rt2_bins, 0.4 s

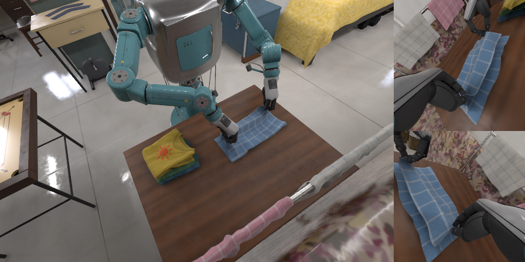R 608 -138 785, -6 -3 -100, 90 43 -7, 0, tips 16 43 123, 22 55 125, 5 52 124. L 569 108 782, -3 2 -100, -90 44 3, 0, tips 16 -43 122, 22 -56 125, 5 -55 124. Base. Camera 939 -397 1430, -55 22 -81, 51 85 -12

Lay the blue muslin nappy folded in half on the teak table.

0 119 128 117 110 165 126 255 128 128 128 128 128 128 128 128 128 116 128 115 137 147 128 255 128 128 128 128 128 128 128 128 128 128 128 128
